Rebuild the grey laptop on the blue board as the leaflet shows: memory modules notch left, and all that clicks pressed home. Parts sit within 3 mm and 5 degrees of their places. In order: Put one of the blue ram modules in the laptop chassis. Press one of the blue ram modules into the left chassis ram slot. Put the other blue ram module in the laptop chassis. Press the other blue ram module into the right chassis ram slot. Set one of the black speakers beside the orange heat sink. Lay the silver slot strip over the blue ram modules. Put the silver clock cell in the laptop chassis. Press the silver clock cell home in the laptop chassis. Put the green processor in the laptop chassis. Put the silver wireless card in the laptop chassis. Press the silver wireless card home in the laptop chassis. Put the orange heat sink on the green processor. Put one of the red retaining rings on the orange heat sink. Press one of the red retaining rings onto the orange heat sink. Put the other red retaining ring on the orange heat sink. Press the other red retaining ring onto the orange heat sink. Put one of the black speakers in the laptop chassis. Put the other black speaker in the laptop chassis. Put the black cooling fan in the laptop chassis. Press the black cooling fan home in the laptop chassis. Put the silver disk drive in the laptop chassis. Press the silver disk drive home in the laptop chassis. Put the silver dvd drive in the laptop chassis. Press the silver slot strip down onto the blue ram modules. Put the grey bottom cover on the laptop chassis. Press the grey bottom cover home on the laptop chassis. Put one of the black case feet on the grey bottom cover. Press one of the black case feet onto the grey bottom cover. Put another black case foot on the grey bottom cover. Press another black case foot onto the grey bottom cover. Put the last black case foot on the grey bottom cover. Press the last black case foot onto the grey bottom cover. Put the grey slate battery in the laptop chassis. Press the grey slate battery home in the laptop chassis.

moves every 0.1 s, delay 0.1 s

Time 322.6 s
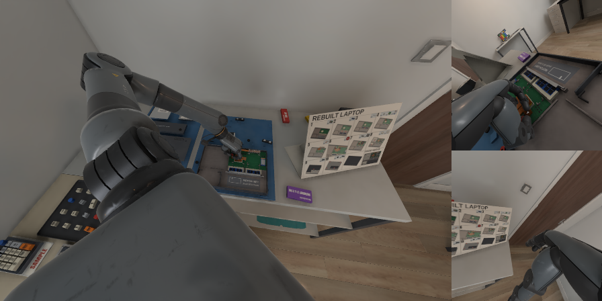C555 R634559276500600500573500568096t517487622i529606623m506607625r482607621e610546178 L503659352503600498406503533004t517469607i525442609m506455567r487458559e424550337 E548555

Lt500501500i501495500
Lt500498500i500496500
Lt500498500
hold
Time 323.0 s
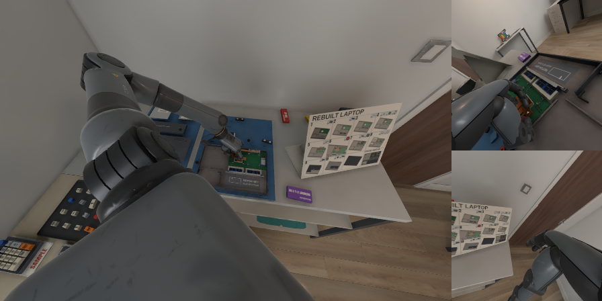C555 R634559276500600500573500568096t517487622i529606623m506607625r482607621e610546178 L503659351503600498406503533008t517471607i525437609m506455567r487458560e423550337 E548555

hold
L500499500
L501495499i500500501
L501491499m500501502r500501502
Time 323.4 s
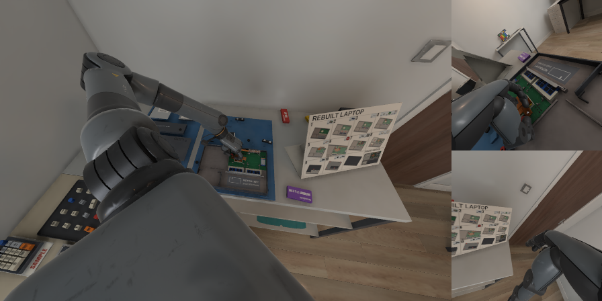C555 R634559276500600500573500568096t517487622i529606623m506607625r482607621e610546178 L503659351503600497406503533008t517470607i525436609m506455567r487458560e423550337 E548555

L505493498498500501500i500501500m500501505r500501504
L509498497496500502500m500500505r500501505
L510501496495500501500t500500501m500500505r500501505
L508501497496500501500m500500504
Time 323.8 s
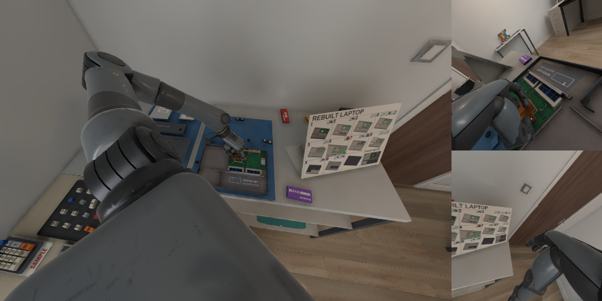C555 R634559276500600500573500568096t517487622i529606623m506607625r482607621e610546178 L506657350501600494406503533007t517470607i525437609m506456571r487459564e424549337 E548555

L505500498
L501500499499500500500r500500501
hold
L500500500
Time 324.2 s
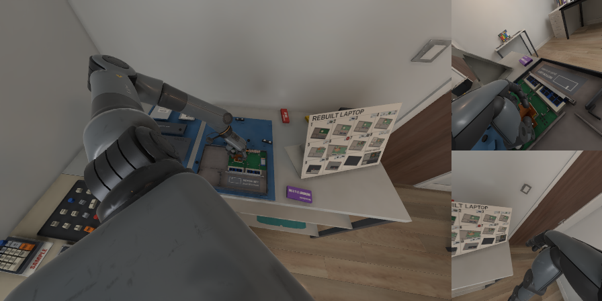C555 R634559276500600500573500568096t517487622i529606623m506607625r482607621e610546178 L508657349500600490406504533007t517470608i525437609m506456575r487460566e425551338 E548555

hold
hold
L500503500
L500507500
L499509500
